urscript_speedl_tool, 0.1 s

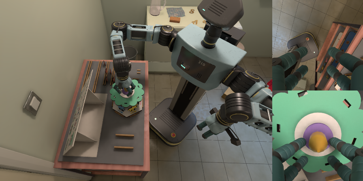R -66 746 473, 2 100 0, 93 -2 -36, 38, tips 18 -27 132, 19 27 131, -19 26 131, -19 -26 131. L 302 630 201, 0 100 0, -94 0 -33, 33, tips 19 25 131, 19 -25 131, -19 -25 131, -19 25 131. Base. Camera 936, 0 84 54, 100 0 0

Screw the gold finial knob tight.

speedl(in_tool([0.000, 0.035, -0.012, 0.03, 0.02, -2.16]), a=5) # right
rq_move(169) # right
set_thumb([0.000, 0.000, 0.000]) # right
set_index([0.000, 0.000, 0.000]) # right
set_middle([0.000, 0.000, 0.000]) # right
set_ring([0.000, 0.000, 0.000]) # right
speedl(in_tool([0.000, 0.000, 0.000, 0.00, 0.00, 0.00]), a=5) # left
rq_move(179) # left
set_thumb([0.000, 0.000, 0.000]) # left
set_index([0.000, 0.000, 0.000]) # left
set_middle([0.000, 0.000, 0.000]) # left
set_ring([0.000, 0.000, 0.000]) # left
set_base([0.000, 0.000, 0.00])
